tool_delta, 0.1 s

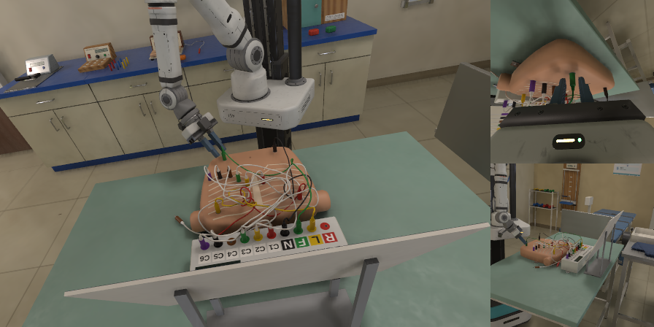R -157 502 719, 53 77 -36, 57 -1 82, 24. Base. Camera 1374, -9 62 78, 99 14 0

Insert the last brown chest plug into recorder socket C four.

R500500452500500500500 B500500500
